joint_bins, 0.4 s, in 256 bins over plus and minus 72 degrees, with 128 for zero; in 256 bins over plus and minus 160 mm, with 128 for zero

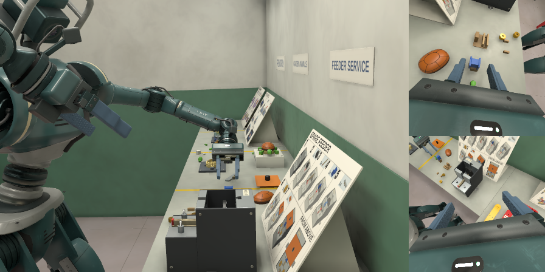R joints -12 67 54 127 -70 90 -21, 343 -336 1161, 51 54 -67, 78 -63 8, 110. L joints 68 63 -90 65 -38 72 -103, 485 343 883, 4 -76 -65, -100 -6 1, 50. Torso joints 416. Base. Camera 606 -964 1263, -15 97 -18, 99 14 -4

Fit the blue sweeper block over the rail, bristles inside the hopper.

128 128 128 128 128 128 128 255 126 127 128 128 129 125 128 116 128 128 128 128
